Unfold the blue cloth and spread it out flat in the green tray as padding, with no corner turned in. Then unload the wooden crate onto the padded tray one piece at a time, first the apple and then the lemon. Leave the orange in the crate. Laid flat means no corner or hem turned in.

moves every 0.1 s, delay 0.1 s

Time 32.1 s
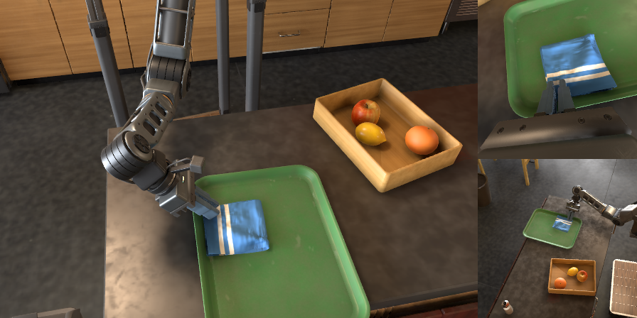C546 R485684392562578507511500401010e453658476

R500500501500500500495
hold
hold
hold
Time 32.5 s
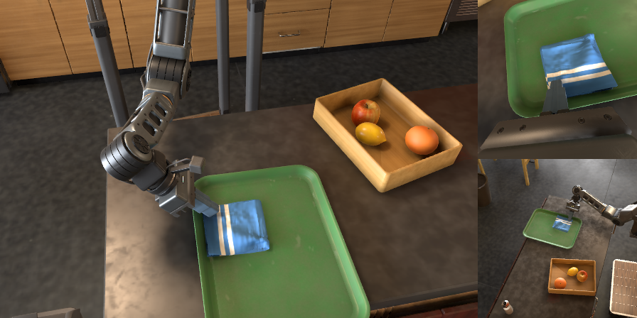C546 R485684392562578507511500401000e453657475

hold
R500500501
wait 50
R501496501500500501507
R502493501500500501523
R506494500
R508497500500500501500
R506498500
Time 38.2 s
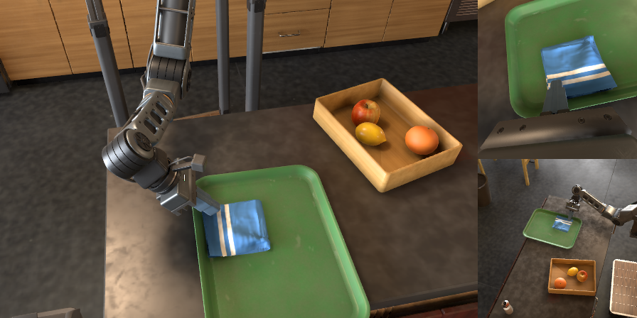C546 R486683392561579507511500401000e454657475

hold
hold
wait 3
R500499501
R500500501
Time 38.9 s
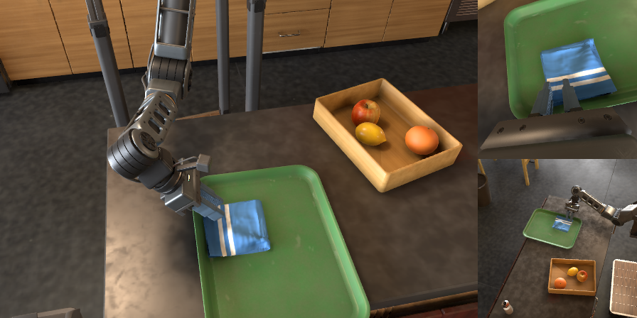C546 R487682392561579507511500401023e454657475

R500501501
R500501501
R500501501
R500501501
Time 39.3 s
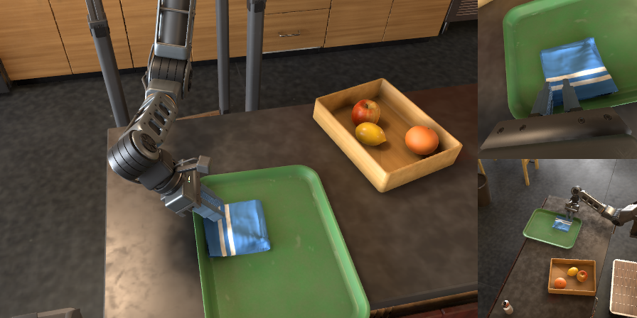C546 R487684392561579507511500401023e454657475

R500501501
R500501501
R500498501
hold
hold
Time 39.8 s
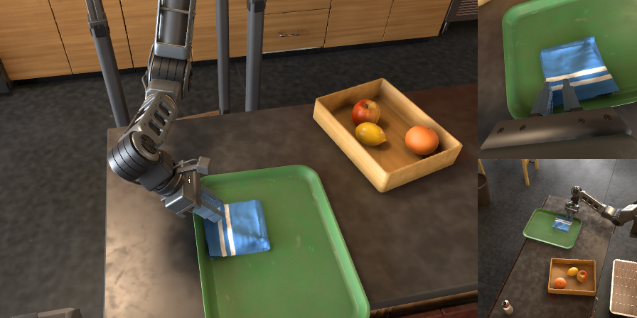C546 R487684392561579507511501401023e454657475

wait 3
R500500501
R500502501499500500494
hold
R500501501500500500500
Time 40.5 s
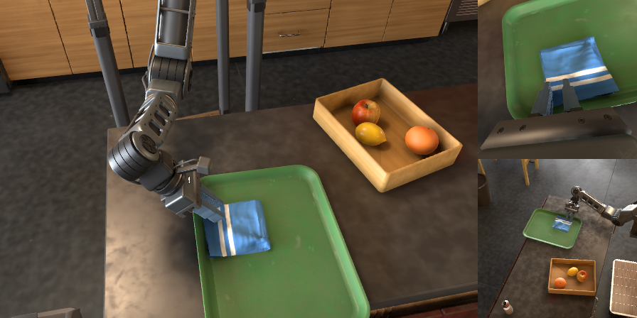C546 R487684392561579507512500401023e454657475

hold
hold
hold
R500501501500500500494
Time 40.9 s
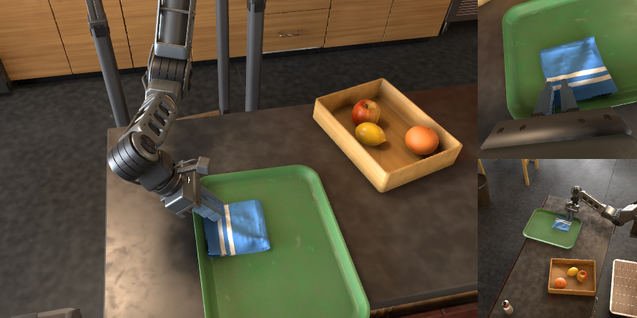C546 R487684392561579507512500401017e454657475

hold
hold
hold
R500501501499500501496
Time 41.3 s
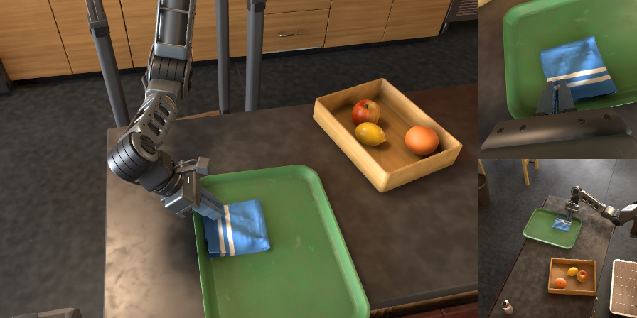C546 R487684392561579508512501401012e454657475

hold
hold
hold
R501501501500500500495
hold
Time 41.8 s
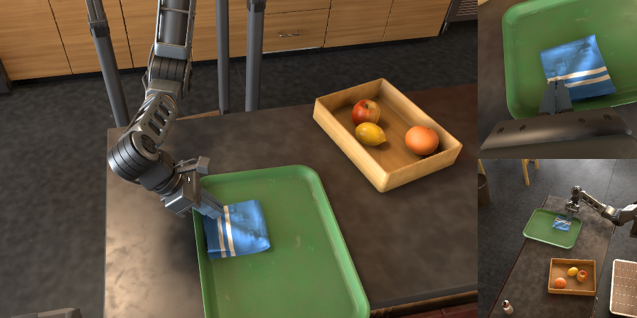C546 R487684392561579507512500401006e454657475

hold
hold
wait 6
R502498502500500502500
R505494502499500504500
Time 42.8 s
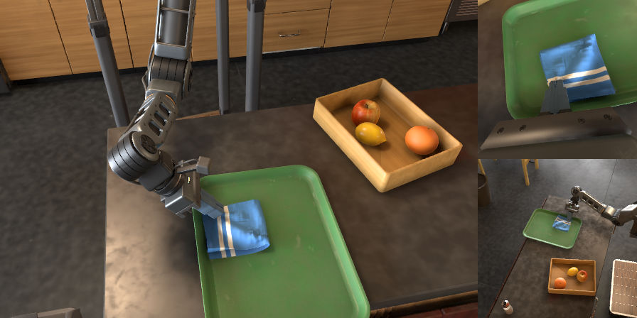C546 R487684392561579507512500401001e454657475

R511486503499500507500
R515477504498500511500
R518472505497500514500
R522470505497500516500e501493488
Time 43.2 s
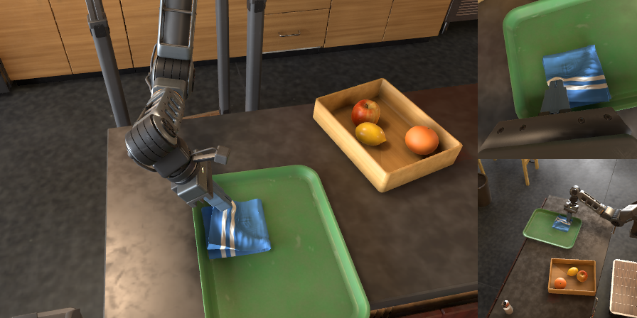C546 R493676393548588504512499401001e457657474

R523473505498500517500e489488483
R522478504498500517500e481483478
R522484505497500517500e480480475
R522487505497500517500e482476471
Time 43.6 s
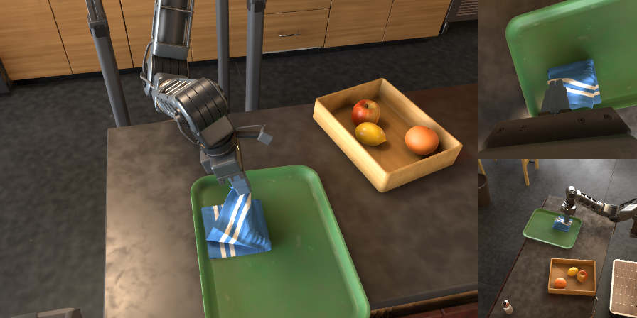C546 R501668394527596501511498401001e453653468

R523491506497500517500e487474469
R524495506498500517500e494470467
R524500506498500517500e502470468
R525505506497499518500e509471469
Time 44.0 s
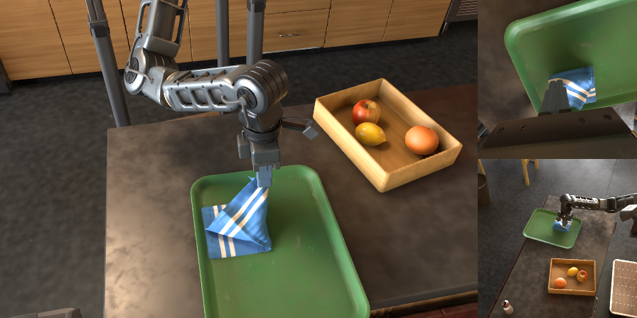C546 R511665396502600497512497401001e448642455

R526512506497499518500e518475472
R527517506497500517500e527479476
R527520505497500517500e533481480
R526520505497500516500e538483484
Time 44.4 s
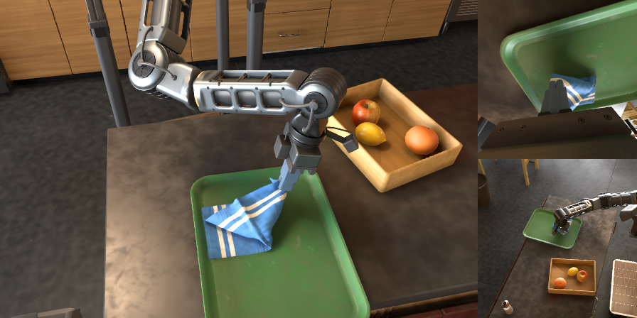C546 R523673398473596492514496401001e458629441

R524519505497500515500e539485488
R520516505497500512500e535489492
R514510504498500508500e525493496
R508505503499500505500
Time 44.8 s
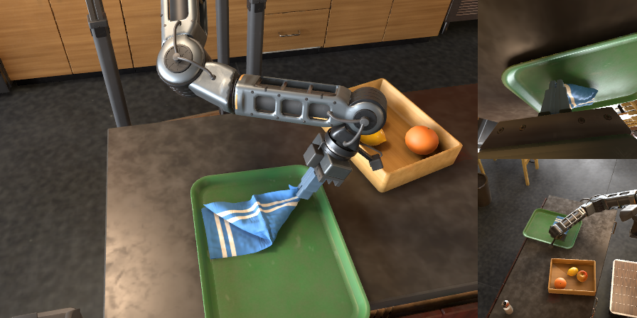C546 R532680400456589488515494401001e473624438

R503501502
hold
hold
hold
R504500502
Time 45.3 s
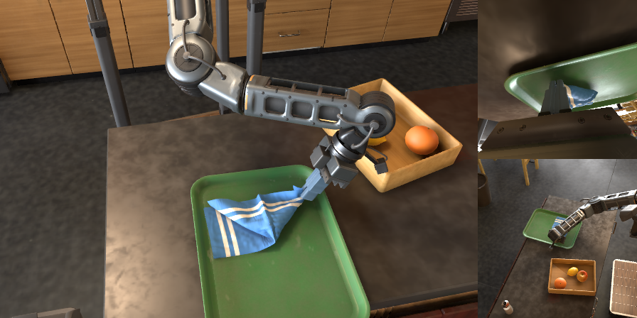C546 R533681400454588488515494401001e475624438

R507501503
R509502504
R508502503
hold
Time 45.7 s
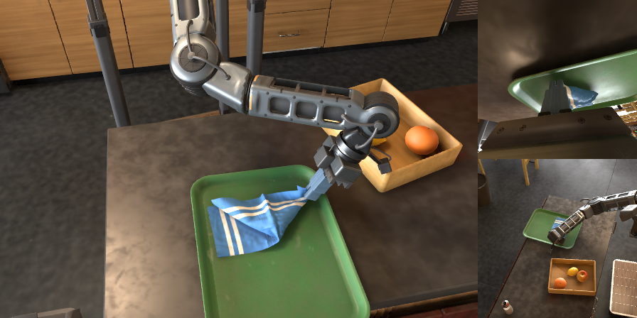C546 R536682401454588488515495401001e478625438

hold
R500498501
hold
R500498501500499500522
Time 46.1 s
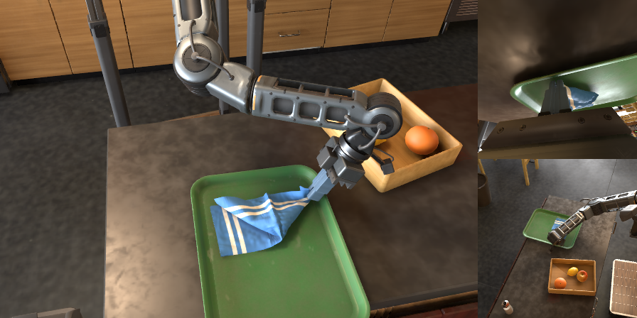C546 R537682401454588488515494401001e478625438

R499498501
hold
hold
hold
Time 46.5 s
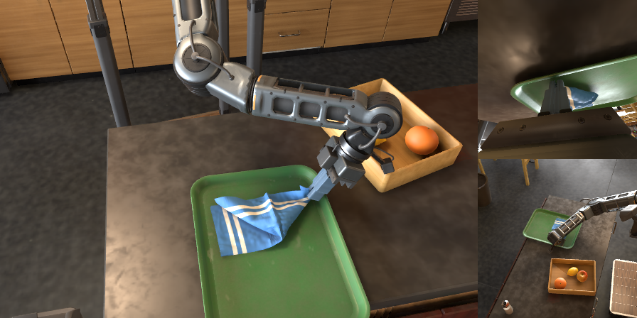C546 R537682401455588488515495401006e478625438

hold
hold
hold
hold
R502493501e503495497
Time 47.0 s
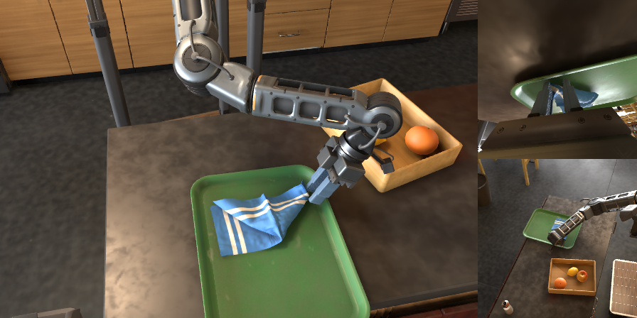C546 R537682401455588488515495401023e478625438

R504487502e503490494
R502479503499501499500e497484489
R497476502499502497500e488482488
R493483501499504491500e477492493
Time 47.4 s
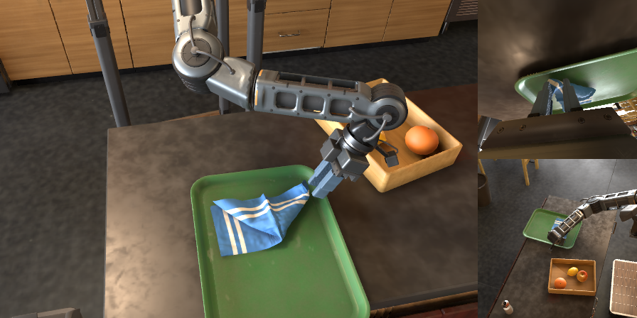C546 R537675402456589488514493401023e476619435

R490492500498506486500
R484498499498507483500
R478499498498508483503
R475500498498508483500
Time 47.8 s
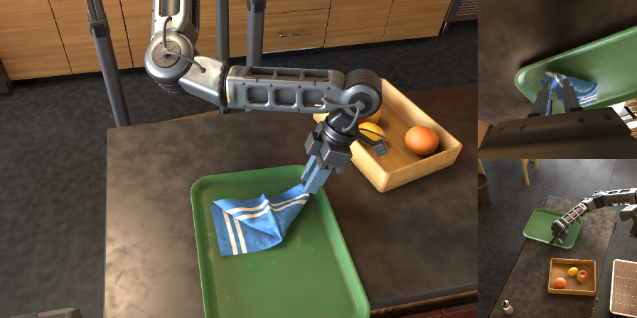C546 R533674401473596488505489401023e465622436

R475500498497507483500e455519520
R475499497497507483500e456518523
R475498497497508483500e460519527
R476498497498508483500e464521531
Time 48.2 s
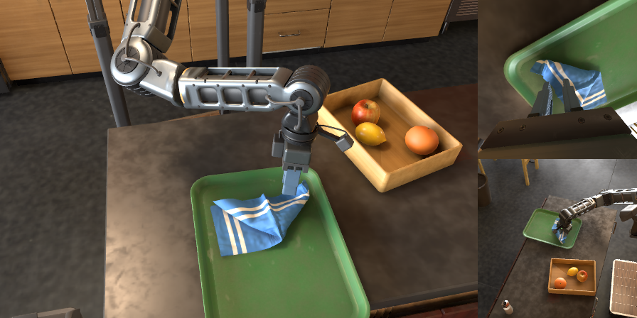C546 R521674400499599486489486402023e442632447

R475499497498507483504e467521535
R475498497497507483500e470521537
R475498497497508483500e474521539
R475498497497508483500
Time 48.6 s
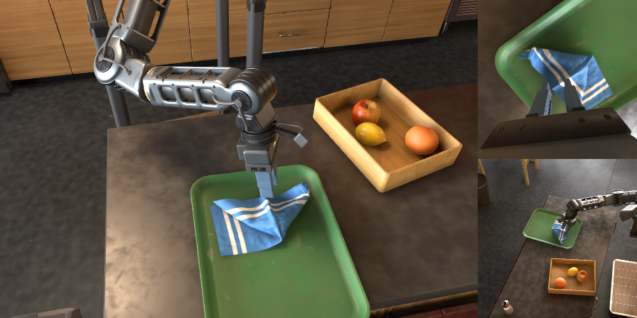C546 R512674399519596482477487404027e432639459

R475497497497507483500
R475497497497507483500
R475497496498507483500e492518539
R476496496498507483500e495516537
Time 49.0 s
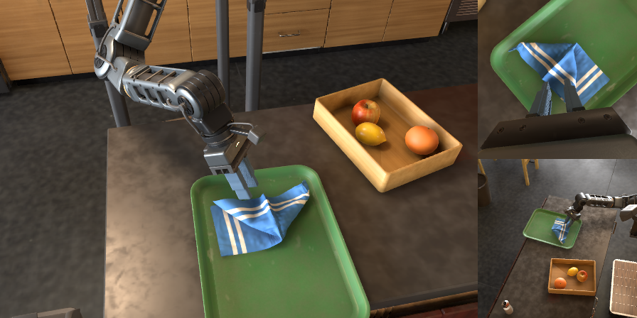C546 R501673397543587475462492408027e424650480

R475496496497508483503e499516536
R477496497497507485500
R480496498498506487500
R486497499499504491500
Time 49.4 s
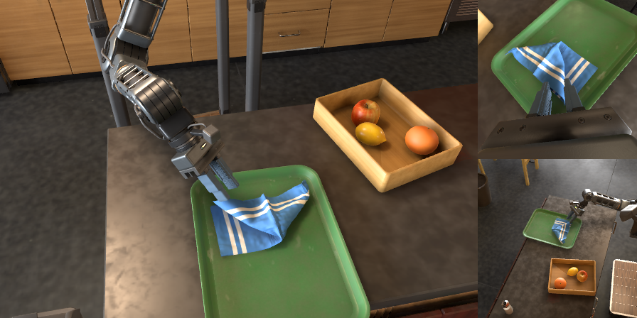C546 R492673395557576468453497412027e424655491

R491498499499502495500
hold
R499498501500500499500
hold
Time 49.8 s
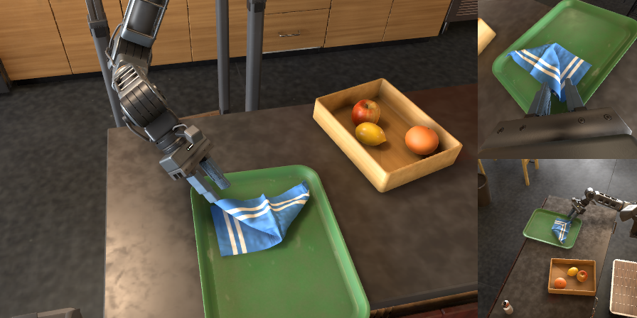C546 R489672394561571465451500413030e426657496

hold
R500499501
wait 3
R500503501500500500497
R500509502500500500495
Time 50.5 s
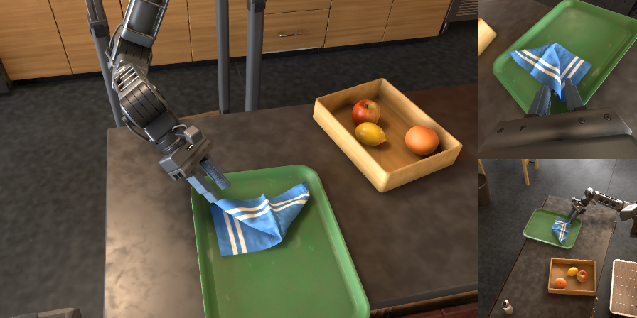C546 R489672394561571466451500413030e426657496

R500516502e505504507
R500520501e506505508
R500519501499501500500e506504507
R501514501e505504505
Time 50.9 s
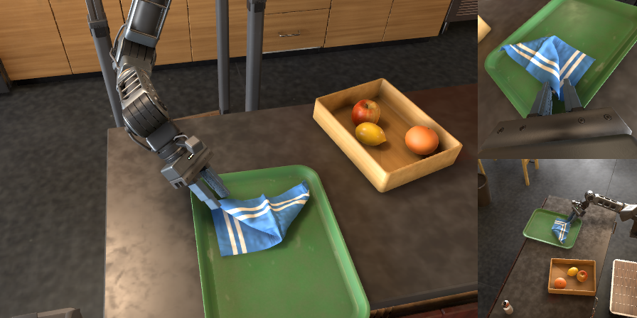C546 R489680395562571466451501413025e428659499

R499506501e503502502
Re502500500
hold
R500498501500500500474
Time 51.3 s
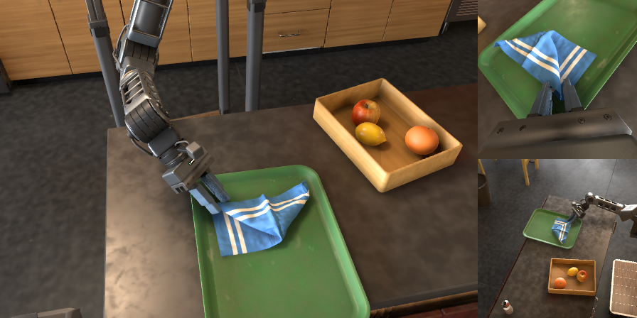C546 R489683395561571465450500413025e429660500

hold
hold
hold
hold
hold
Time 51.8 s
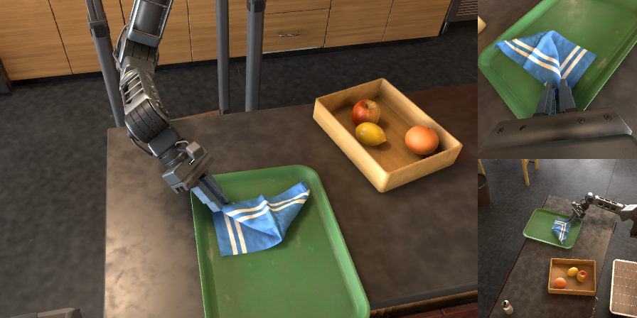C546 R489683395561571465450500413004e429660500

hold
hold
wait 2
R502495500499498501500
R504490498497497503500
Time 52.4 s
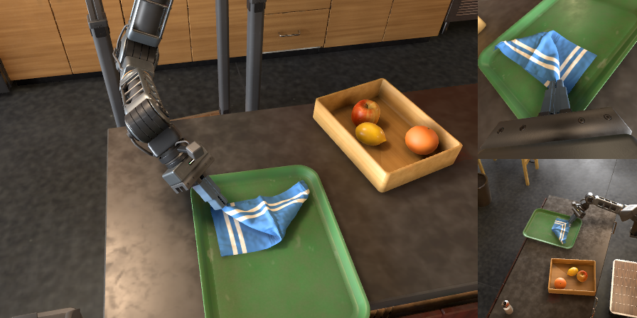C546 R489682395561571465451500413002e429659500

R507482496495494505500
R510474493493492506500
R513468491491490508500
R515464489490488509500e482479466
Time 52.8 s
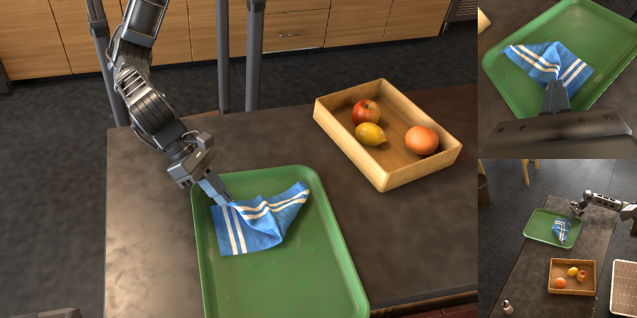C546 R492675392559573465459490409002e426657495

R517465487490488510500e483475462
R518468486490488510500e488475462
R519474486490487510500e493476464
R517479487490486509500e496477467
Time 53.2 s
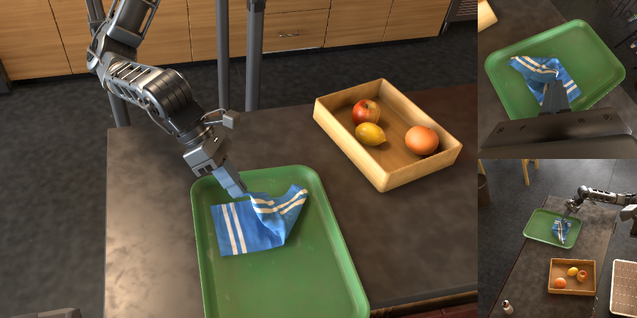C546 R500662386554576465479472406002e420647480

R518482487490486509500e498477468
R519483486490487510500
R520486485491487510500
R520488485491486510500
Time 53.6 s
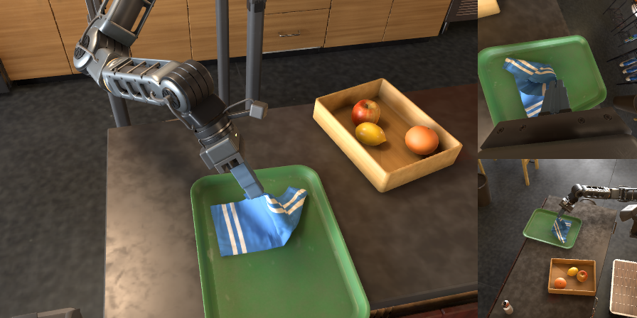C546 R508655379550579465505457410002e419635462

R521491485491486510500
R521494484491486510500
R520499485491486510500e512479475
R520502485492486510500e513479476
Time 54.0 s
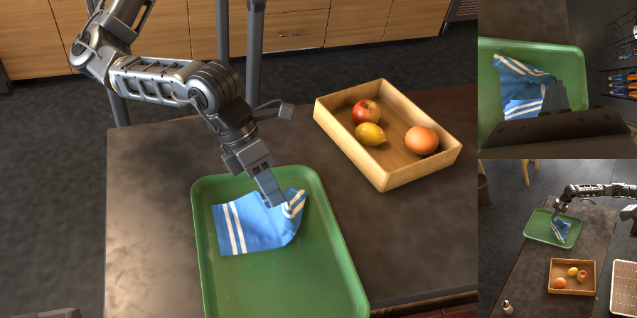C546 R516653373546582465527449418002e423628453

R520506485493486509500e516482478
R520509484493486509500e518484480
R519511484493485510500
R520512485493485510500
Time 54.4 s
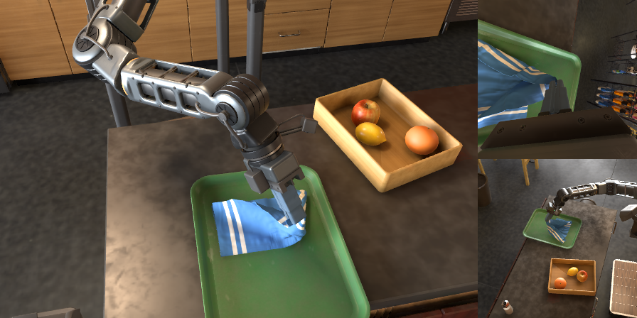C546 R524657366542584465550447432002e429620444

R519513485493485510500
R518514485492486510500
R519517485493486509500
R520520484495487508500
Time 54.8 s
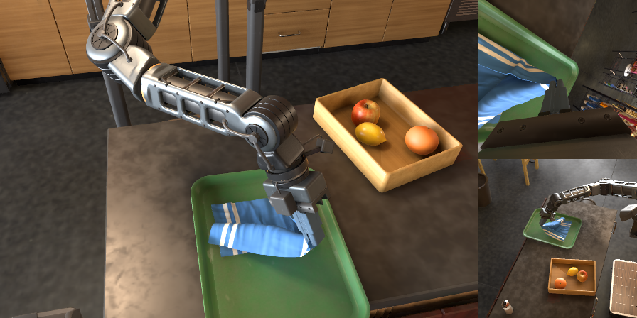C546 R532663359537586465571450450002e439615437

R521523483495487508500e533492487
R521525483495487507500e535493489
R519524485495488507500e535495492
R517522486496489507500
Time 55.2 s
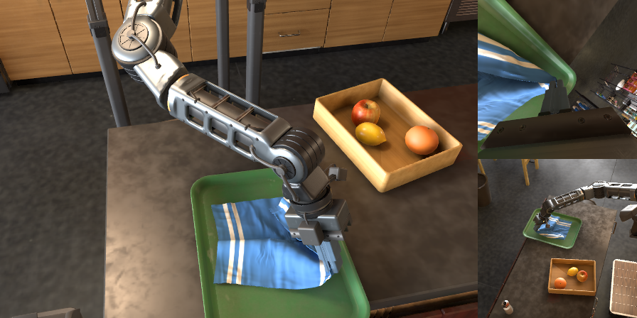C546 R541674352534588467584456468002e452612432

R513516490497492505500
R508510494498495503500
hold
hold
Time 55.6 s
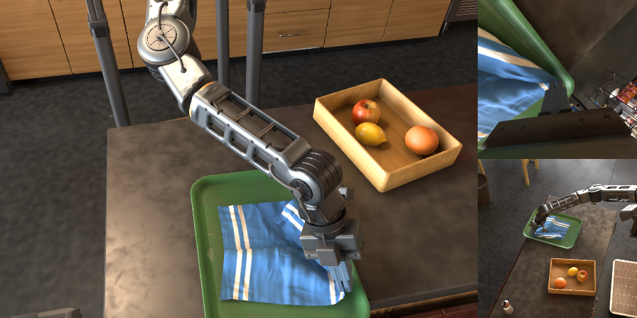C546 R546681348531589467590461479002e465611430

R499498501
hold
R500498501
R500498501499499501500
R501498501498498502500
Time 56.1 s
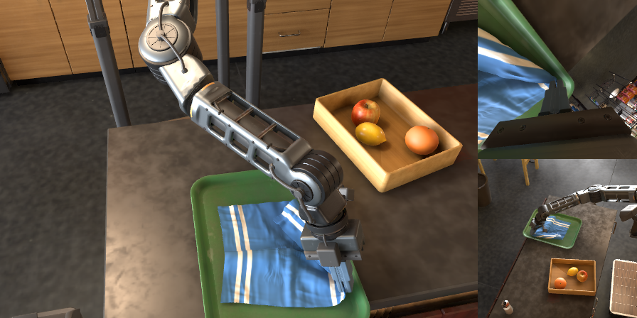C546 R546681348531589467590461479002e465611430

R501498500497497503500
R502497500495496506500
R503497499493494509500
R504496499492492511500
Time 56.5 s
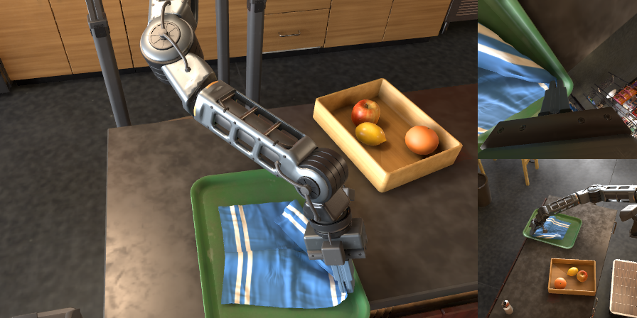C546 R547680347526589462594467487002e467610429

R504497498491492512500
R504496498491492512500
R505498499492491513500e515490496
R504498499494491515500
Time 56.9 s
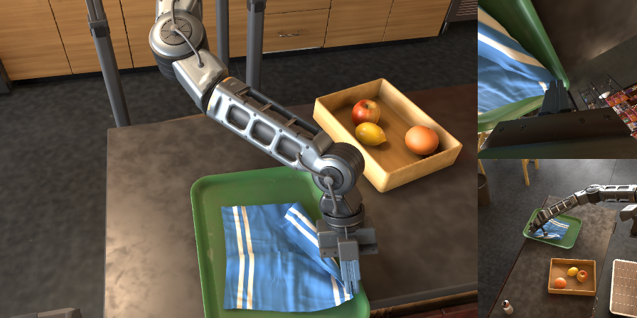C546 R549680346515588454599484502002e471606428

R504498499495492516500
R504498500496493516500
R503498499497493515500
R503499500497494513500
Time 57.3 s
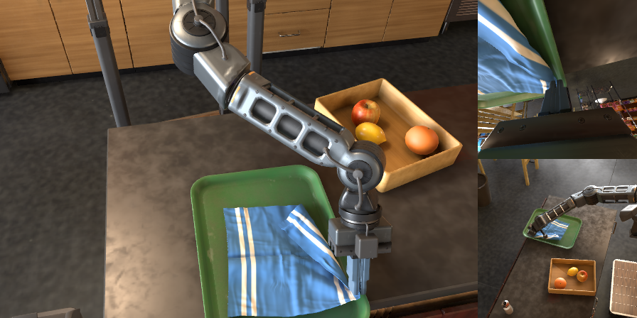C546 R550680345503587450599504512002e479603428

R502498500498495510500
R501498500498496507500
R500498500499498504500
hold
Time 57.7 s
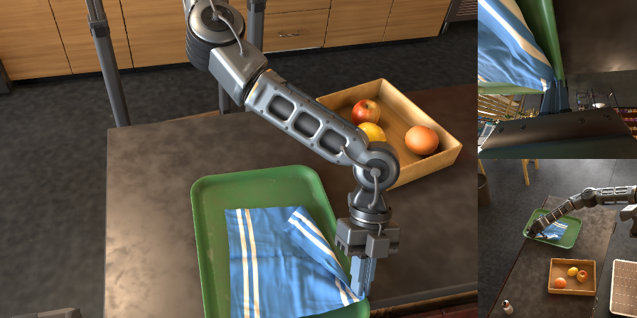C546 R551680345495585448597517519002e486602428

hold
hold
R500498501500500500516
hold
hold
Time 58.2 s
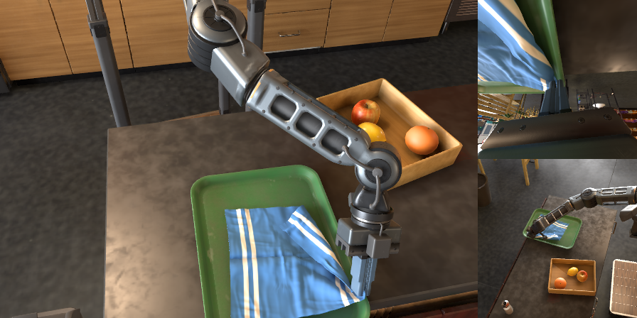C546 R552680345494585448597518518007e487602428

hold
hold
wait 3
R499492502
R497486504500500500503
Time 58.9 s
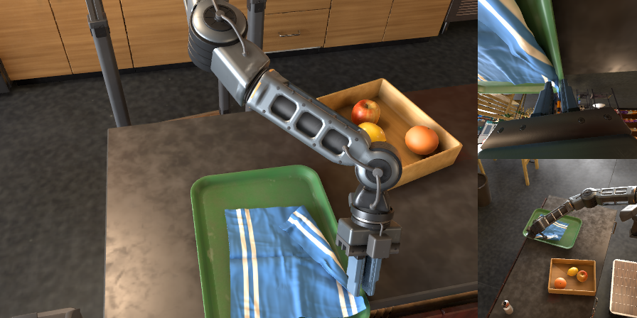C546 R552680345494585448597518518018e486602428

R493478509e480487493
R489475514
R491481513504505496500
R494492511508510492500
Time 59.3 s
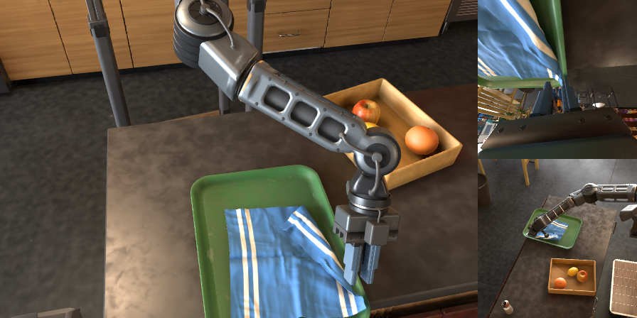C546 R549673348494585447597518518021e479598426

R496498509510513490500
R495499509510514490500
R494499510510514490500
R493499511510513490500
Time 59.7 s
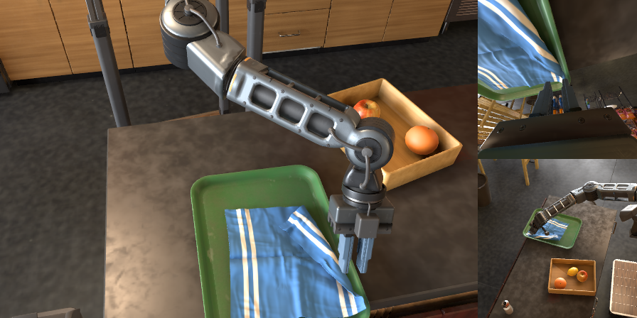C546 R547671352497591459600504503021e475599426

R492500512510512491500
R491500513509513491500
R492500513509513490500e484506502
R491500512510513490500
